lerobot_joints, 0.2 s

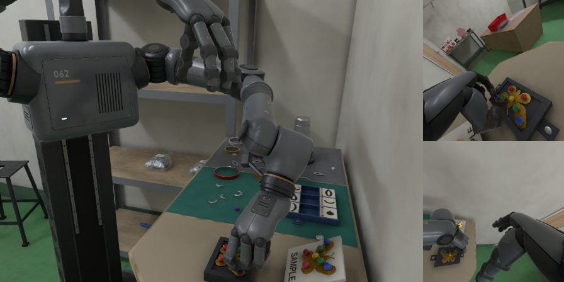R joints 101 43 -55 78 -109 95 -126, 585 17 372, 0 0 -100, 100 0 0, 96, tips 17 -13 122, 29 106 123, 6 107 125, -18 107 121. L joints 70 48 -71 80 106 -52 -38, 645 75 35, 0 0 -100, -26 97 0, 11, tips 18 -28 108, 26 -68 113, 6 -44 75, -13 -40 67. Torso joints 634. Base. Camera 972 -286 440, -73 60 -33, 63 77 1
{"right_j1.pos": 100.7, "right_j2.pos": 42.8, "right_j3.pos": -55.4, "right_j4.pos": 78.5, "right_j5.pos": -109.2, "right_j6.pos": 95.1, "right_j7.pos": -126.3, "right_grip.pos": 100, "right_thumb_x.pos": 16.9, "right_thumb_y.pos": -12.7, "right_thumb_z.pos": 121.9, "right_index_x.pos": 29.1, "right_index_y.pos": 106.0, "right_index_z.pos": 123.5, "right_middle_x.pos": 5.6, "right_middle_y.pos": 107.0, "right_middle_z.pos": 124.6, "right_ring_x.pos": -18.0, "right_ring_y.pos": 106.8, "right_ring_z.pos": 121.1, "left_j1.pos": 69.9, "left_j2.pos": 47.7, "left_j3.pos": -70.9, "left_j4.pos": 80.3, "left_j5.pos": 105.8, "left_j6.pos": -51.6, "left_j7.pos": -38.2, "left_grip.pos": 12, "left_thumb_x.pos": 17.5, "left_thumb_y.pos": -28.0, "left_thumb_z.pos": 107.9, "left_index_x.pos": 25.7, "left_index_y.pos": -67.6, "left_index_z.pos": 113.0, "left_middle_x.pos": 5.6, "left_middle_y.pos": -44.1, "left_middle_z.pos": 75.0, "left_ring_x.pos": -13.1, "left_ring_y.pos": -40.4, "left_ring_z.pos": 66.6, "t1.pos": 633.9, "forward.pos": 0.0, "left.pos": 0.0, "turn_left.pos": 0.0}

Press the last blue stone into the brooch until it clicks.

{"right_j1.pos": 100.7, "right_j2.pos": 42.7, "right_j3.pos": -55.5, "right_j4.pos": 78.4, "right_j5.pos": -109.3, "right_j6.pos": 95.1, "right_j7.pos": -126.3, "right_grip.pos": 100, "right_thumb_x.pos": 16.8, "right_thumb_y.pos": -12.7, "right_thumb_z.pos": 121.9, "right_index_x.pos": 29.1, "right_index_y.pos": 105.9, "right_index_z.pos": 123.5, "right_middle_x.pos": 5.6, "right_middle_y.pos": 107.0, "right_middle_z.pos": 124.6, "right_ring_x.pos": -18.0, "right_ring_y.pos": 106.8, "right_ring_z.pos": 121.1, "left_j1.pos": 70.1, "left_j2.pos": 47.8, "left_j3.pos": -70.9, "left_j4.pos": 80.4, "left_j5.pos": 105.7, "left_j6.pos": -51.8, "left_j7.pos": -38.0, "left_grip.pos": 13, "left_thumb_x.pos": 17.6, "left_thumb_y.pos": -27.7, "left_thumb_z.pos": 107.9, "left_index_x.pos": 26.5, "left_index_y.pos": -68.7, "left_index_z.pos": 113.8, "left_middle_x.pos": 5.6, "left_middle_y.pos": -44.2, "left_middle_z.pos": 75.1, "left_ring_x.pos": -13.2, "left_ring_y.pos": -40.6, "left_ring_z.pos": 66.0, "t1.pos": 634.0, "forward.pos": 0.0, "left.pos": 0.0, "turn_left.pos": 0.0}
